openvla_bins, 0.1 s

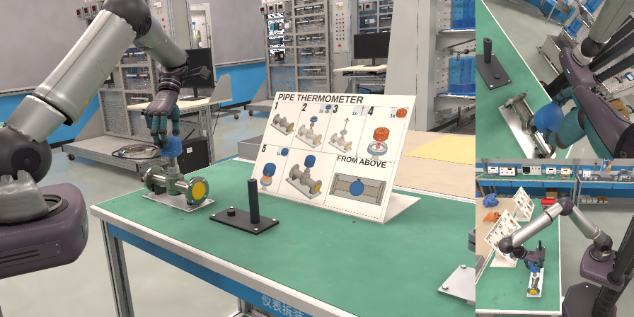R -186 -48 1184, 8 96 25, -35 26 -90, 53, tips 15 13 124, 24 81 125, 6 80 125, -10 40 62, -21 39 56. Base. Camera 1214, -8 -96 -26

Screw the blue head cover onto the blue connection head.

128 128 128 130 154 135 101 128 128 128 128 128 128 128 128 128 128 128 127 128 128 128 128 128 128
